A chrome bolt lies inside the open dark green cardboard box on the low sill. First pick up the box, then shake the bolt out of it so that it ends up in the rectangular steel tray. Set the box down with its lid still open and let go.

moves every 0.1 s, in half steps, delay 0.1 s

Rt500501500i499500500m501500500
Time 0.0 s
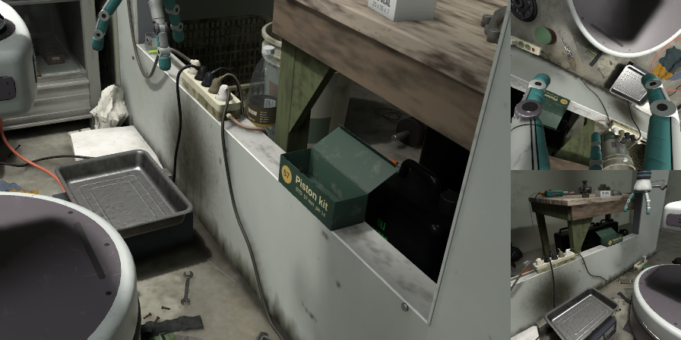C529 R465572460500600500454500589120t500431623i559534623m441534623e439466444

R510506502503500497500t500512500i490494500m510494500
R523514509505500493500
R540524518508500488500t500510499i491495499m509495499
R554532525510502484500t500506499i491495499m509495499
R567538529511502480500t500506500i490494500m510494500
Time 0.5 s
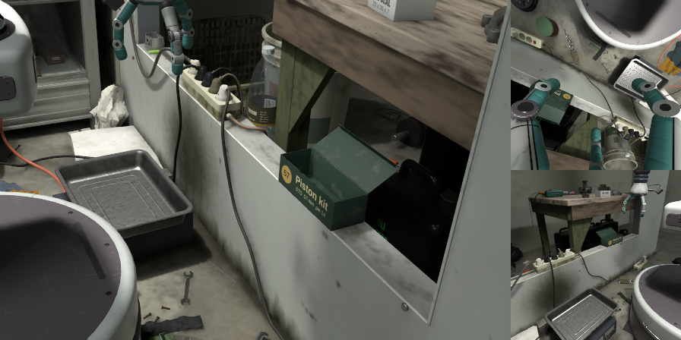C529 R472576463506600503454500589098t500444623i548528623m452528623e443468446

R579542532515502474500t500505500i489494500m511494500
R585542534515500471500t500506500i489494500m511494500
R588540535516500470500t500507500i490494500m510494500
R590538533516502470500t500508500i490494500m510494500
R590536530515502471500t500509500i490494500m510494500
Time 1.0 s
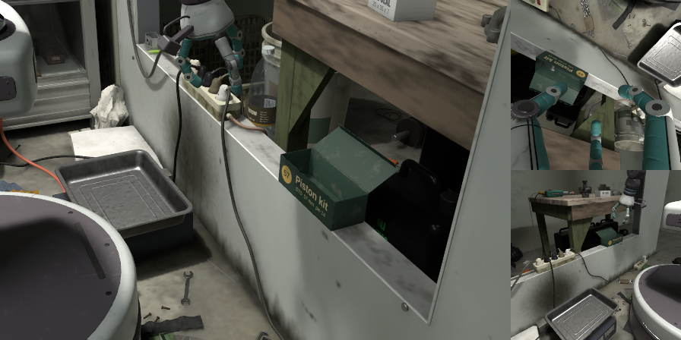C529 R494587472529595515455500589067t500454623i532519623m468519623e457478452

R582530527513502473500t500509500i490494500m510494500
R571522523512502474500t500512500i490494500m510494500
R557516517509500479500t500512500i495497500m505497500
R542512511507500486500t500512500i495497500m505497500
R527506506505500490500t500507500i498499500m502499500
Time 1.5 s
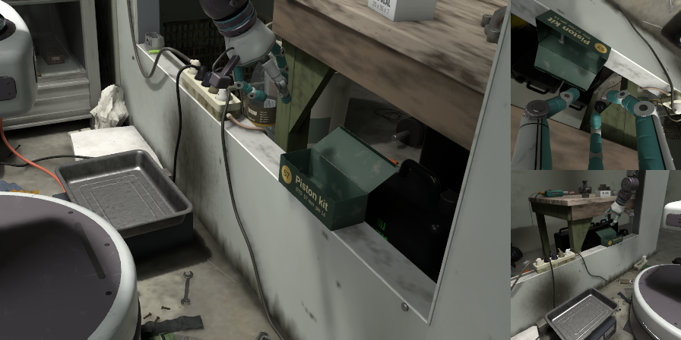C529 R513593479548585523456500590037t500471623i520512623m480512623e467491456

Rt500506498i489494496m511494496
Rt500504500i499499500m501499500
Rt500507498i492495497m508495497
Rt500513495i486492492m514492492
Rt500500501i504502501m496502501
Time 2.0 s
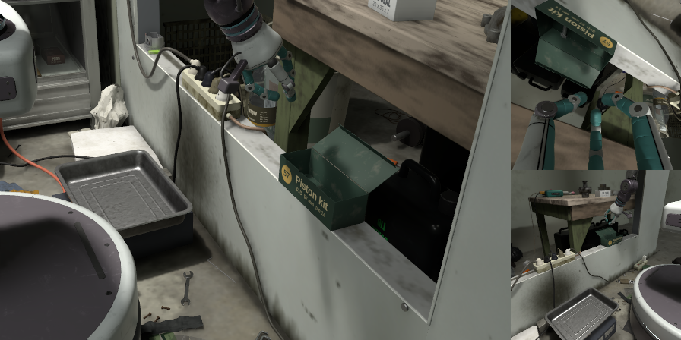C529 R515594479550583524456501590018t500481622i512507621m488507621e469493456

hold
hold
hold
hold
hold
R500502497
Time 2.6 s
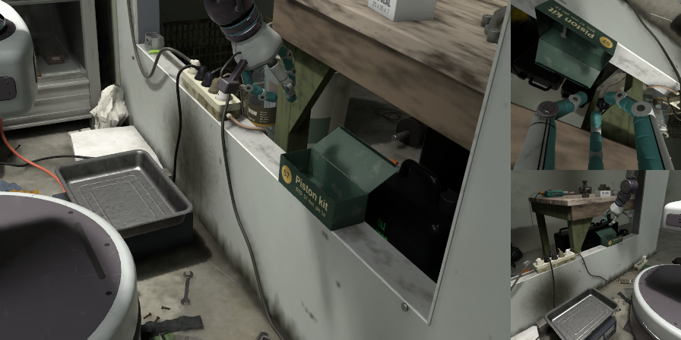C529 R515594479550583524456501590027t500480623i517510623m483510623e469493456

R500516497e500518500
R500534500e500536500
R500548500e501548502
R500550500e504550502
R500546497e503546500
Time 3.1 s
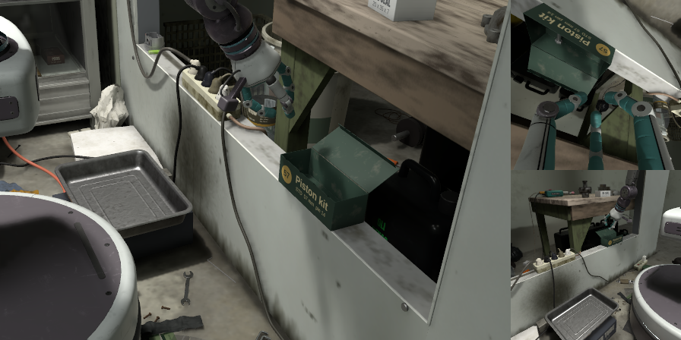C529 R515602479550583524456501590027t500480623i517510623m483510623e469499456

R499540498e500540500
R499534498e497536500
R500524500e493528498
hold
hold
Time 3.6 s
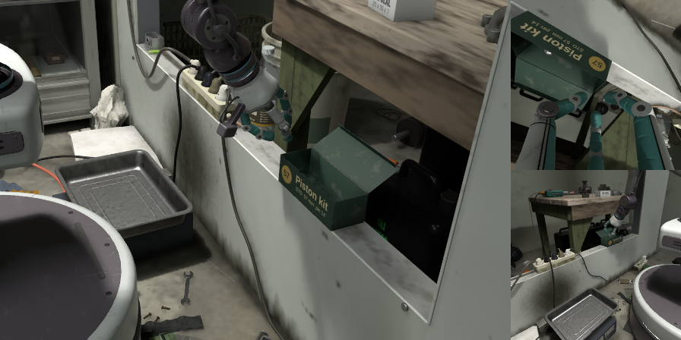C529 R515611479550583524456501590027t500480623i517510623m483510623e469510456

hold
hold
hold
R504504502503500495500
R511510506506500489500
R516518510510500484500
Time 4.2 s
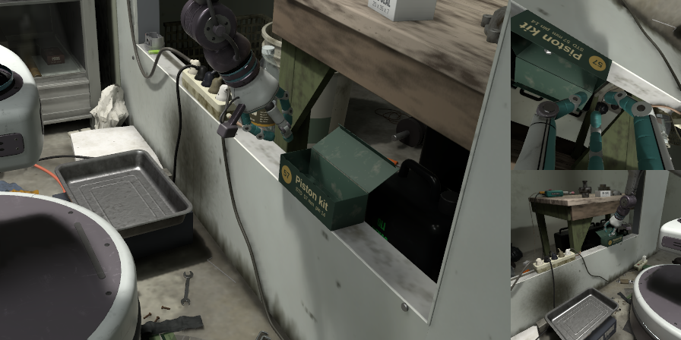C529 R516611480552582525456501590027t500480623i517510623m483510623e469511456

R520526514511498480500
R523534517512498477500
R526542517512498477500
R523542514510500481500
R518538511507500486500
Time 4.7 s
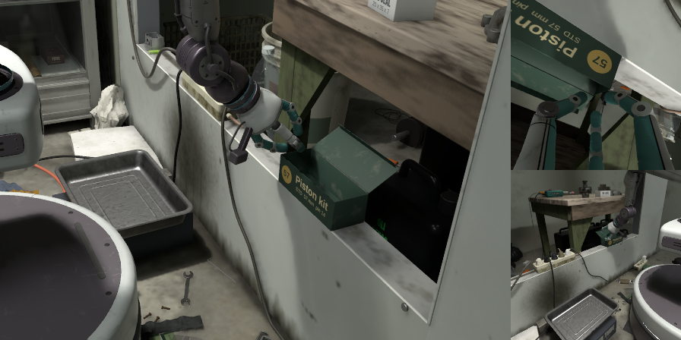C529 R522619484565569532455501589027t500480623i517510623m483510623e475524460

R511528506505500493500
R505520503
R503510500502500499500
hold
hold
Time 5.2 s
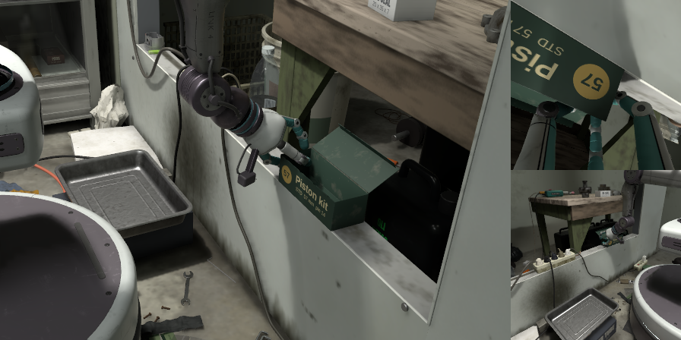C529 R525626486569563535455500589027t500480623i517510623m483510623e477533462

hold
R498498501t500505500i496498500m504498500
R498498501499498498500
Rt500505500i496498500m504498500
Rt500505500i496498500m504498500
Rt500505500i496498500m504498500
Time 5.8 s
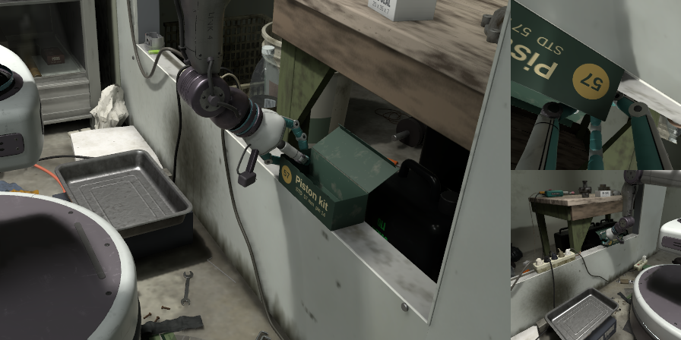C529 R525626486570563535454501589019t500485623i514508623m486508623e477533462

Rt500505500i496498500m504498500
Rt500505500i496498500m504498500
Rt500505500i496497500m504498500
Ri495497500m505497500
Rt500500499i495497499m500500499
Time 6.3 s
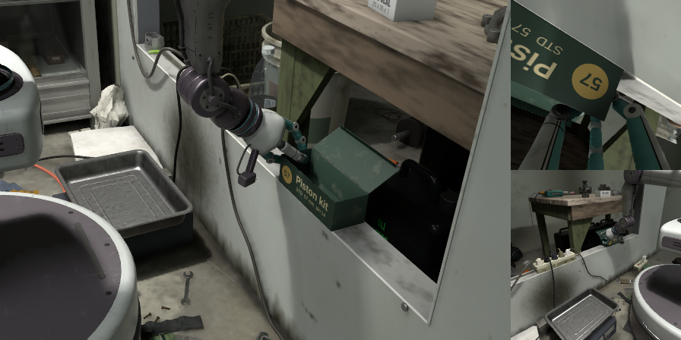C529 R525626486570563535454501589008t500491624i510506624m490506624e477533462

Ri494496499m500500499
R500498500t500506497i493496496m507496496
R500488500t500516492i483490488m518490489
R499478498t500523486i475486478m525485480
R495468497t500525483i473485475m525486479
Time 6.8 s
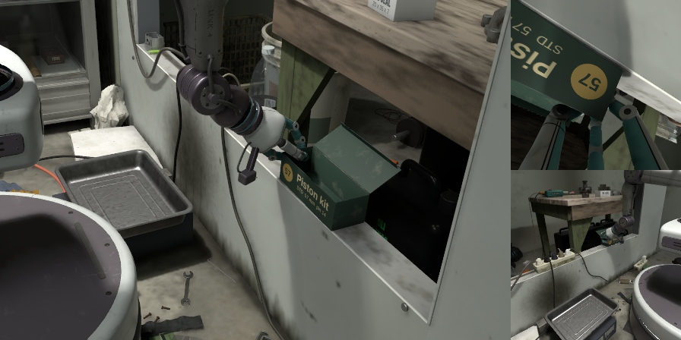C529 R525625486569563535454501589000t500492623i506503623m495503621e477533462

R493460495i475485476m523487480
R492460494m523487479
R489464494
R489472494
R492480494
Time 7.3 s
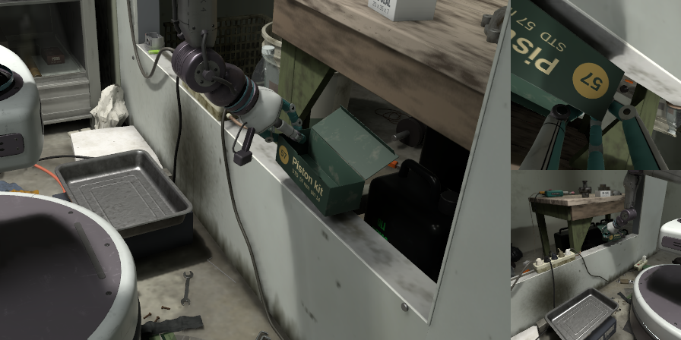C529 R522615485569563535454501589000t500492624i505503622m496502621e475524460

R496488495
hold
hold
hold
R483494493497500508500
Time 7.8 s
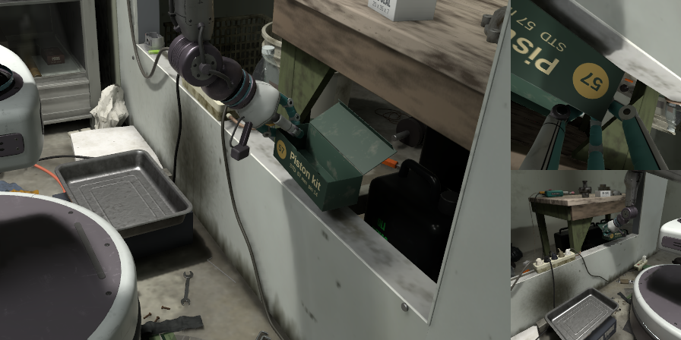C529 R522613485569563535454501589000t500492624i505503622m496502621e474521460

R463490487493500517500
R443488489490500528500
R428488496487500537500
R418490513487502549500
R414494532488508556500
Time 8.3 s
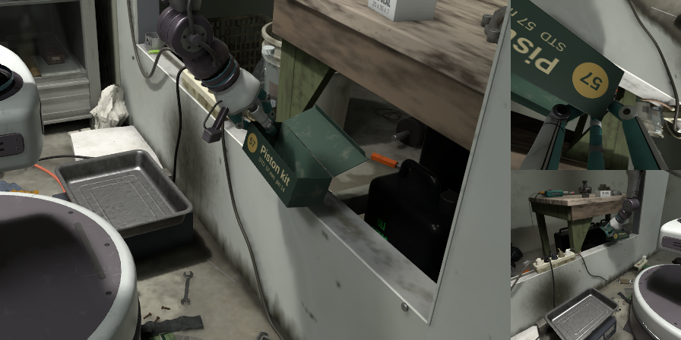C529 R508612483553580530455497589000t500492624i505503622m496502621e468512460

R420500551490518556500
R426508564494530551500
R437514568497542542500
R446518563501550531500
R453520559503554524500
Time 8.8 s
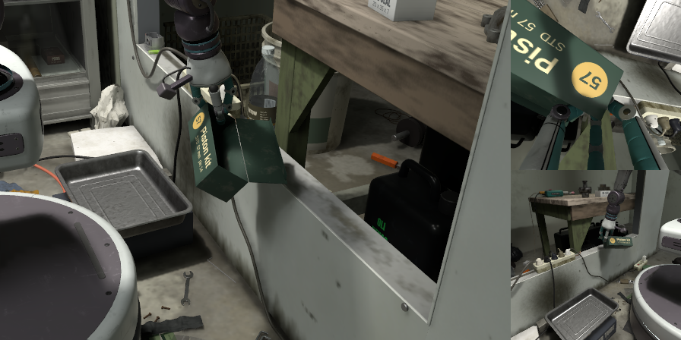C529 R488614497519597517483486598000t500491624i505503622m496502621e459507468

R457522554504556520500
R461522550506558516500
R464522547506560513500
R464522544508560512500
R464522541508558512500
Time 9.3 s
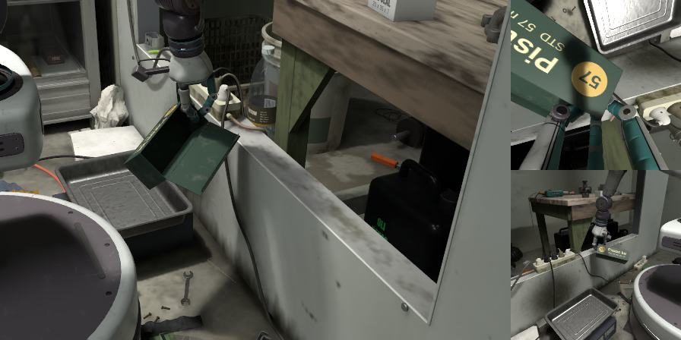C529 R478620511511598513537483591000t500491624i504503622m496502621e454514479

R464524541508558512500
R464524541509560511500
R465524539511560509500
R466524537511558509500
R466528537514558509500
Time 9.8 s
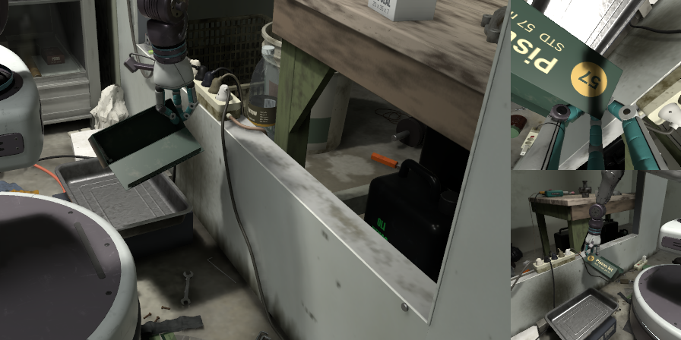C529 R469627521510598516580483557000t500491624i504503622m496502621e449521487

R466530534515558508500
R467532532518558508500
R470534529521556509500
R475538527526554509500
R481542524531552508500
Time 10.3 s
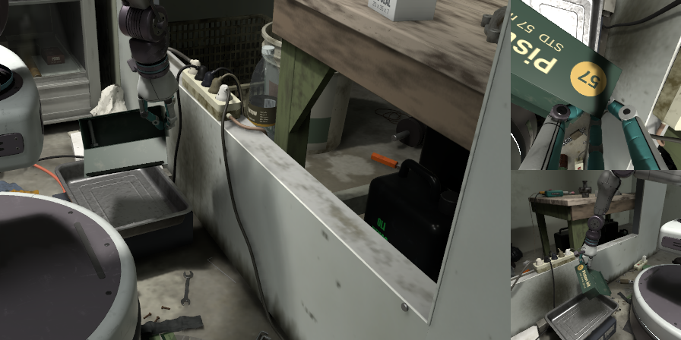C529 R462636531512596525599485507000t500491624i504502622m496502621e445528493

R491546521539546506500
R499548517547538502500
R502544514551530498500
R503538513554524495500
R504528510556516491500
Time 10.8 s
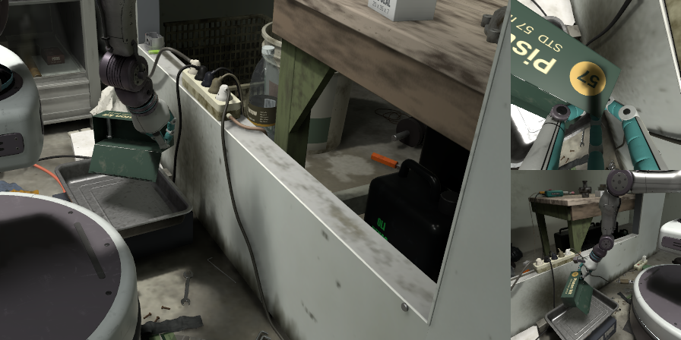C529 R461648536525580554594494467000t500491624i504502622m496502621e444543497

R504520507556510488500
R502512506549506486500
R504496505541502486500
R501450502534500487500
R500418500528500486500
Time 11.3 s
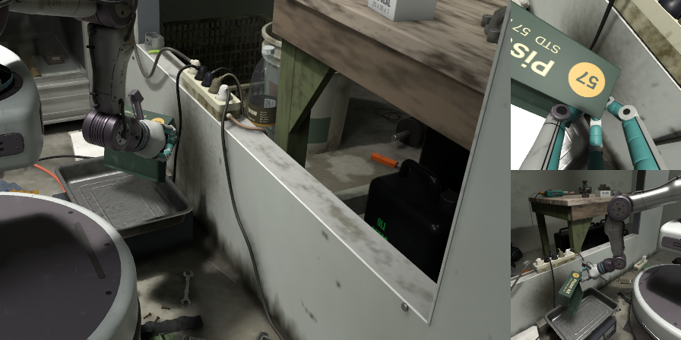C529 R462650539536548580591500459000t500491624i504502622m496502621e443565496

R500474500526500488500i476486477
R500542500525500489500
R500506497525500489500
R500440497525500489500
R502478499525500489500
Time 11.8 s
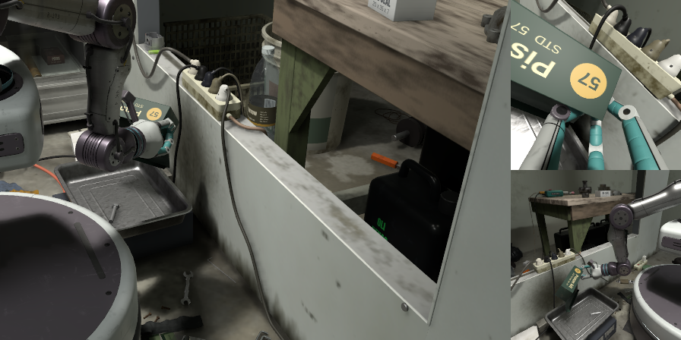C529 R462642539540524588591500459000t500492624i504502622m496502621e443573494

R500544500523500490500
R500508497519500491500
R500444497515500493500
R500482500513500494500
R500544500512500495500
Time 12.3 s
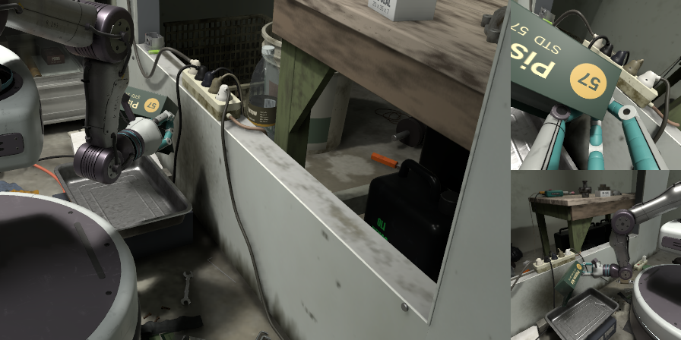C529 R462637539541505591591500459000t500492624i504502622m496502621e442578493

R500510497
R500450497
R500488500
R501556502
R500558500
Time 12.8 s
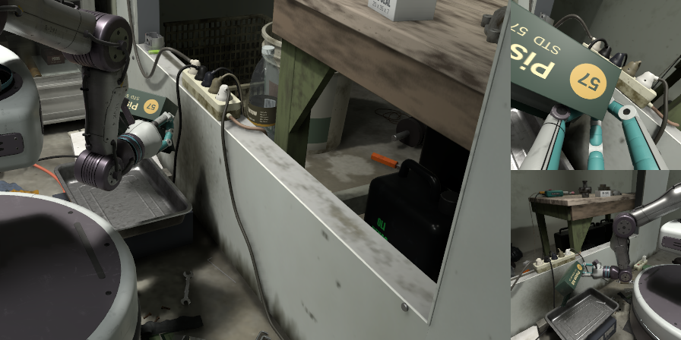C529 R462641539541501591591500459000t500492624i504502622m496502621e441581491

R500522497
R500502497500500500500
hold
R500498500
R499488496490500495500
R498476491478500487500
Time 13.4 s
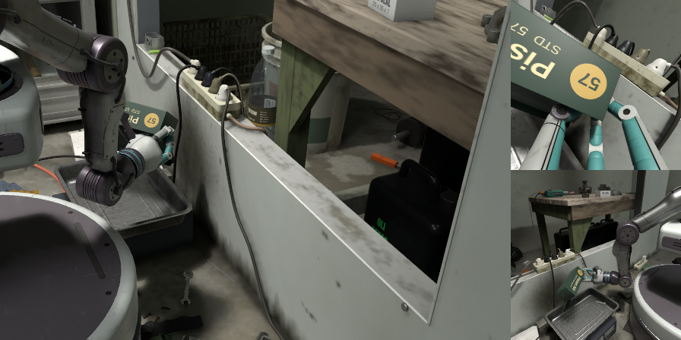C529 R462646539541500591591500459000t500492624i504502622m496502621e440589488

R498464489468498478500
R500456484459496472500
R504448480451494465500
R507446475447492461500
R512446474446488459500
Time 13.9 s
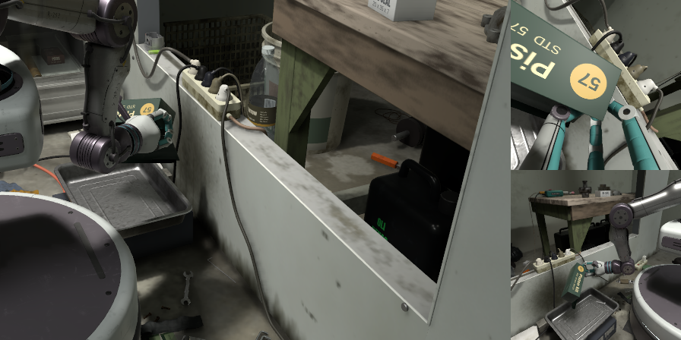C529 R462637535541521589589468466000t500492624i504502622m496502621e444569495

R516450470446486459500
R522454468448484458500
R525456465448480458500
R530458461448478458500
R533462458449476460500
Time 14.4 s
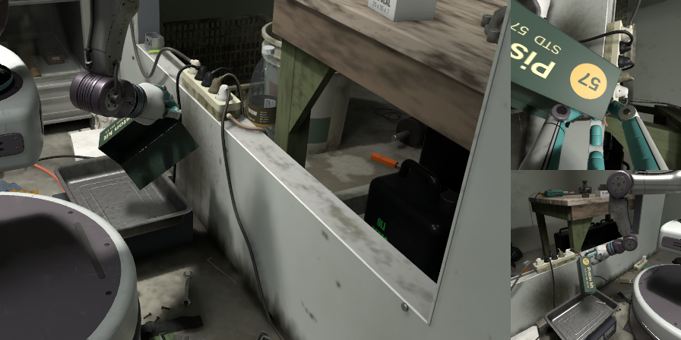C529 R466625527543547577570429504000t500492624i504502622m496502621e449543494

R539466456449474460500
R540468452449472460500
R543470446450470461500
R545472445452470463500
R547476441452468463500
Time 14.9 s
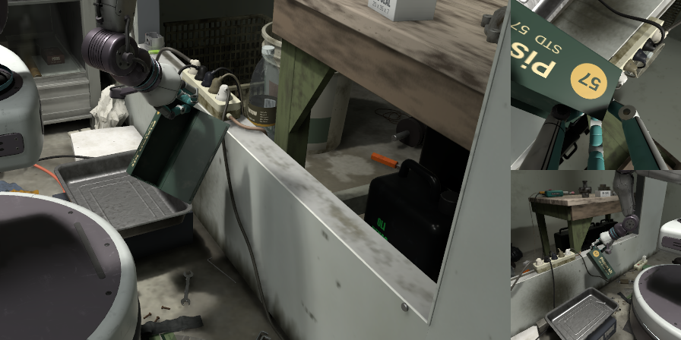C529 R475617515546564562534423554000t500492624i504502622m496502621e454523485

R548476440452466463500
R551478437450464464500
R554480434451464465500
R560486429452464463500
R569492427455466460500
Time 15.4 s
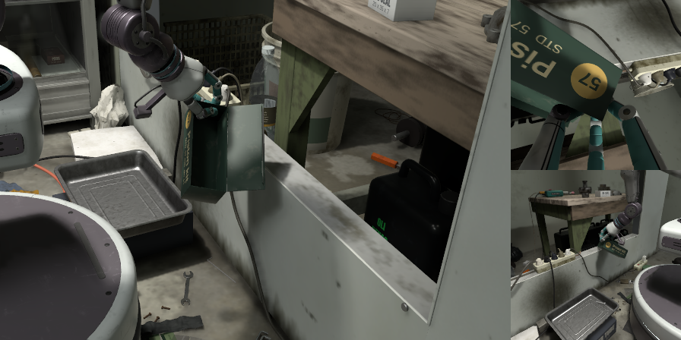C529 R488611499551572547490451587000t500492624i504502622m496502621e460512472

R580500428459470459500
R591506437463476461500
R600510463473484465500
R603516487482490473500
R590526506491496484500
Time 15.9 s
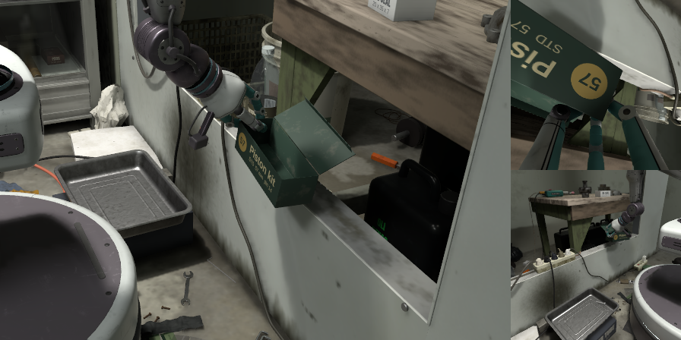C529 R509611484564567536457493590000t500492624i504502622m496502621e470516461

R571534515498500491500
R543538513500500494500
R521538506
R507534502
R503528500
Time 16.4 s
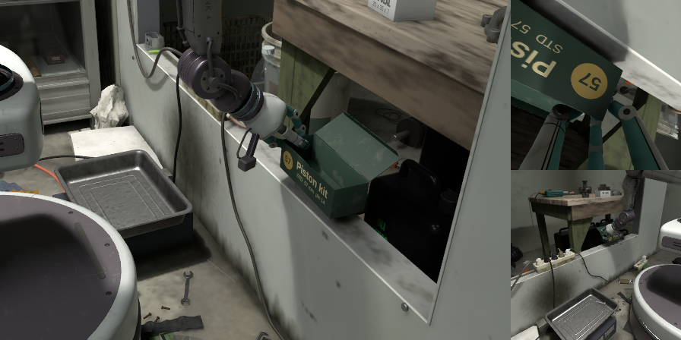C529 R525620486569563535455501589000t500492624i504502622m496502621e476528461

R500522500
R499516498
R499512498
R502508499
R500504500
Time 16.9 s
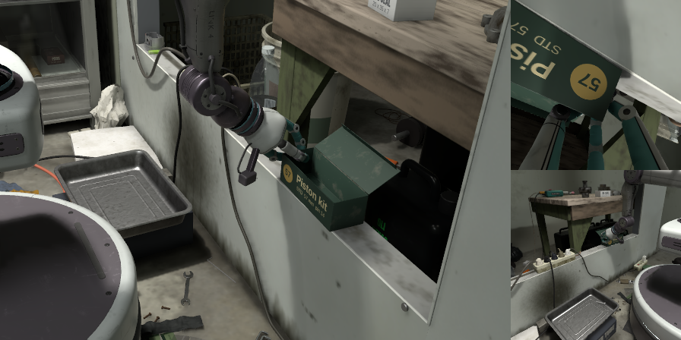C529 R525626486569563535455500589000t500492624i504502622m496502621e477533462

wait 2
Rt500514493i487492490m513493491
R502502499t500499500i499500500m501500500
Rt500498500i502501500m498501500
Rt500496500i503502500m497502500
Rt500491499i510506500m491505500
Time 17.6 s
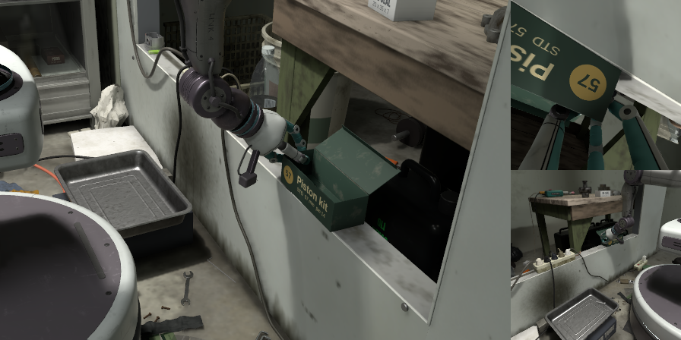C529 R525626486569563535455501589002t500489624i505503622m495503622e478534462

Rt500488499i513508500m487508501
Rt500493499i510506500m490506501
Rt500498500i505503501
Rm498501501
hold
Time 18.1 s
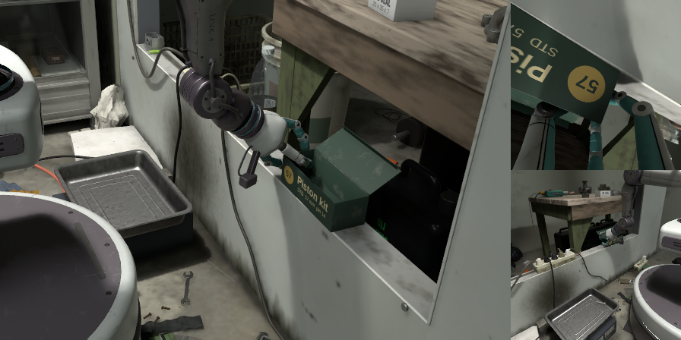C529 R525627486569563535455500589028t500479623i518510623m483510622e478534462

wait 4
R499492498
R495480497
R489464494500500503500
R484454490497500505500
R475444487495500510500
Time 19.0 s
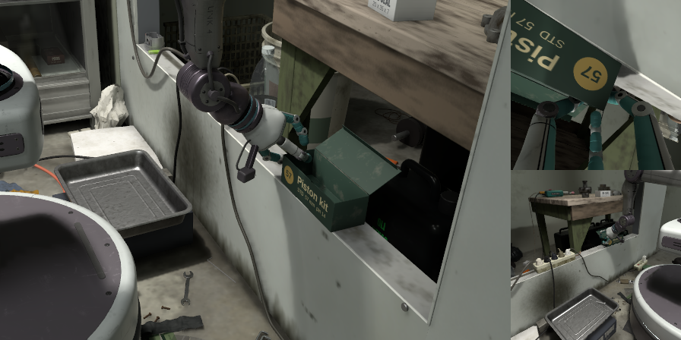C529 R524623486569564534455500589028t500479623i518510623m482510623e477530461

R469438482492500515500
R462436480489500520500
R460440479487500525500
R462448480487500525500
R466460482490500522500
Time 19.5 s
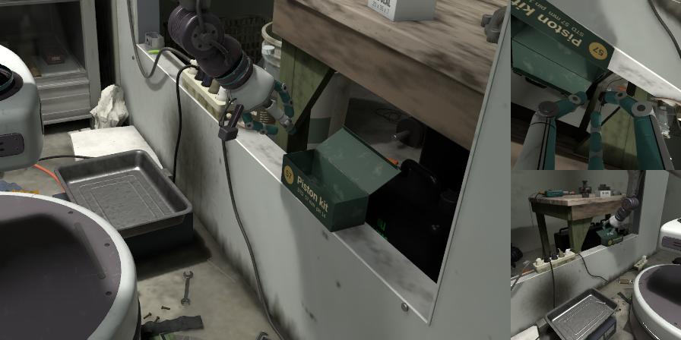C529 R515608481558576529455501589028t500479623i518510623m482510623e468509457

R474472485492500518500
R482480489493500514500
R489486494495500510500
hold
hold
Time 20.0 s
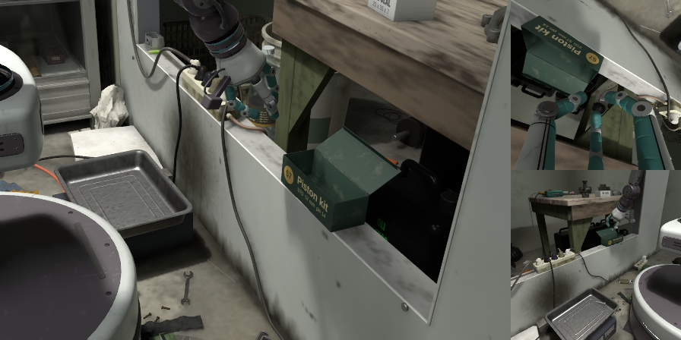C529 R509601478546585523455500589028t500479623i518510623m482510623e461500453

hold
hold
hold
hold
hold
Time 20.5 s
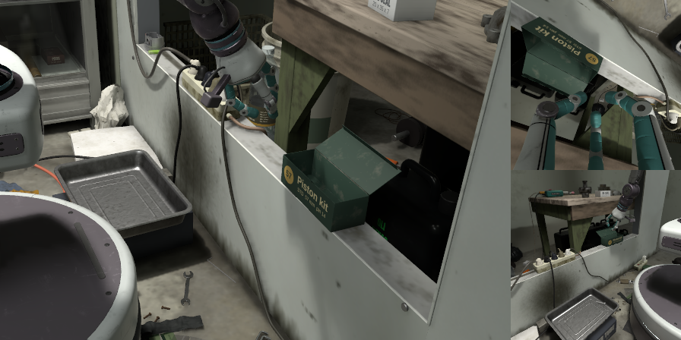C529 R509600478546586523455500589028t500479623i518510623m482510623e461500453

hold
hold
hold
hold
hold
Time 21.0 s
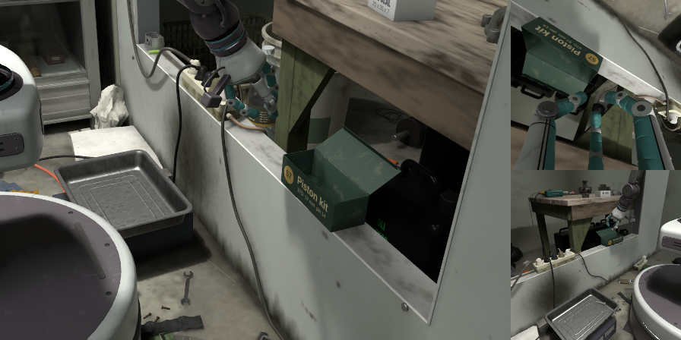C529 R509600478546586523455500589028t500479623i518510623m482510623e461500453

done
